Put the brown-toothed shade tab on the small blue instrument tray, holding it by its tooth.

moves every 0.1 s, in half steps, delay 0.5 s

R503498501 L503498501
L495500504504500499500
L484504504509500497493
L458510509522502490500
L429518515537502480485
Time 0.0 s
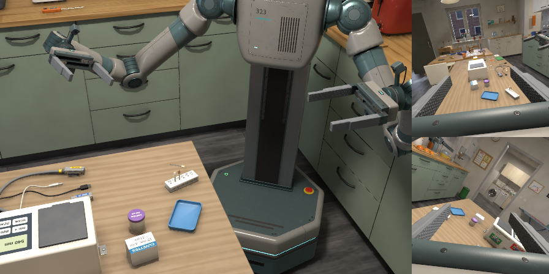C536 R414671558559507420428458444128e429716655 L570657493402507479479500598128e660719552

L401528525548504474500
L382540532552504468483e435452426
L374550539550506469500e414460431
L371554542543506467482e401466438
L373560544535504468500
L377562547527502469485
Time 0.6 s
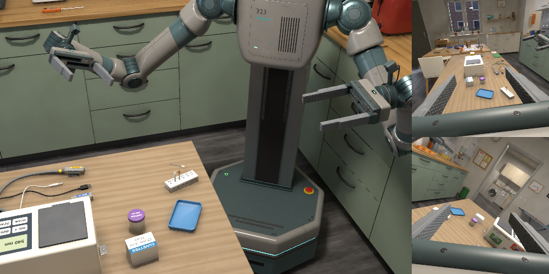C536 R414671558559507419428458444128e429716655 L561659494403518482480486597106e657714545

L380568545520500472500
L385572546511500473488
L388578543503498473500e400500494
L390580544497496474496e401504502
L395586540489492474500e403508509
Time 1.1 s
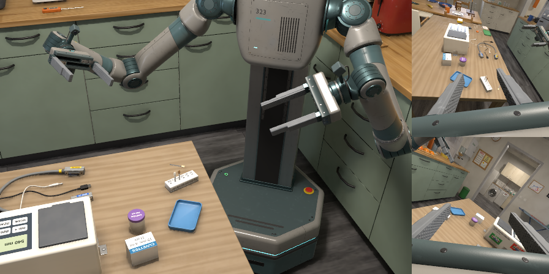C536 R414672558559507419428458444128e429716655 L536669502409542495477461589071e642707534

L399590539482490475500
L407596531476486475500
L414600527470482475500
L430596519466480476500
L445588513465480479500
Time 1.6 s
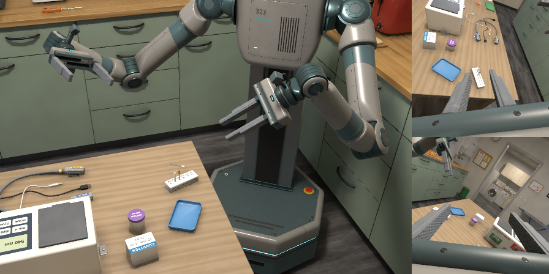C536 R414671558559507419428458444128e429716655 L508688512422562498466461586040e616706531

L465568504470482483500
L479546501479488489500
L491524499487492494500
L500512500
hold
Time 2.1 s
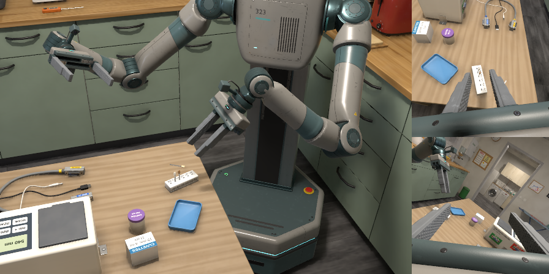C536 R414671558559507419428458444128e429716655 L489707517435573479453483586040e602708535

hold
hold
hold
hold
L503496501
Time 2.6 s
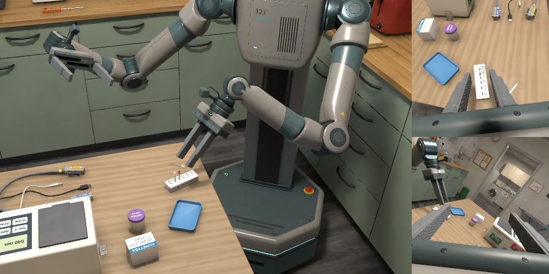C536 R414671558559507419428458444128e429716655 L484718518444573462444500583040e595710538

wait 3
L502506499500500500496
L499516496500500500484
L495524493
L493528492501500502493
L491526493
L494524494
L494518496
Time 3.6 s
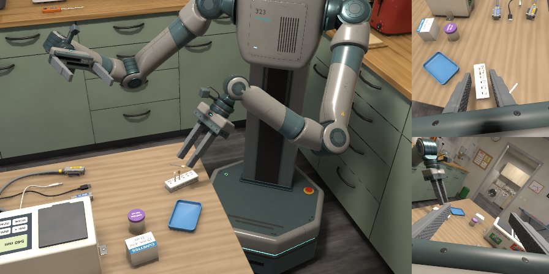C536 R414671558559507419428458444128e429716655 L484718518444573462444500583036e595711538

L497514497
L497510499
L500504500498500501497
L501502502500500500497
hold
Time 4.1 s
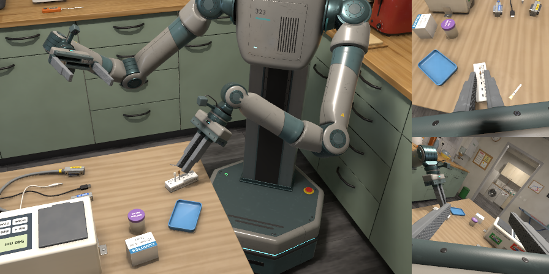C536 R414671558559507419428458444128e429716655 L482724516444573462444500583017e596713540

L503498501500500500500
L503498501500500500486
hold
hold
hold
